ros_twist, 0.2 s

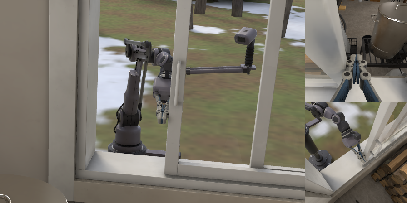R 640 171 1264, 86 0 -50, 0 -100 0, 0. Camera 2066 234 1738, -96 -6 -29, -8 99 6

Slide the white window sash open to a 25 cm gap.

twist: {linear: {x: 0.000, y: 0.045, z: 0.000}, angular: {x: 0.00, y: 0.00, z: 0.00}}
gripper: {position: 0.000}
